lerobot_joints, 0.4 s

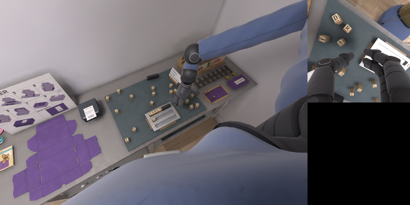R joints 87 59 -123 125 -61 -21 25, 493 -343 100, -2 0 -100, -60 80 2, 24, tips 0 -24 177, 15 22 178, -15 22 179. Torso joints 899. Head -19 60. Camera 118 -30 897, 46 -16 -87, -33 -95 0
{"j1.pos": 86.6, "j2.pos": 58.7, "j3.pos": -123.2, "j4.pos": 125.5, "j5.pos": -60.9, "j6.pos": -20.6, "j7.pos": 24.7, "grip.pos": 16, "thumb_x.pos": 0.0, "thumb_y.pos": -24.0, "thumb_z.pos": 176.6, "index_x.pos": 15.2, "index_y.pos": 22.3, "index_z.pos": 178.0, "middle_x.pos": -15.2, "middle_y.pos": 22.3, "middle_z.pos": 178.5, "t1.pos": 898.7, "pan.pos": -19.0, "tilt.pos": 60.5}

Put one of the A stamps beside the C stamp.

{"j1.pos": 85.9, "j2.pos": 65.3, "j3.pos": -121.9, "j4.pos": 122.4, "j5.pos": -59.7, "j6.pos": -19.9, "j7.pos": 42.4, "grip.pos": 16, "thumb_x.pos": 0.0, "thumb_y.pos": -24.0, "thumb_z.pos": 176.3, "index_x.pos": 15.2, "index_y.pos": 22.4, "index_z.pos": 177.9, "middle_x.pos": -15.2, "middle_y.pos": 22.0, "middle_z.pos": 178.4, "t1.pos": 898.9, "pan.pos": -19.0, "tilt.pos": 60.3}
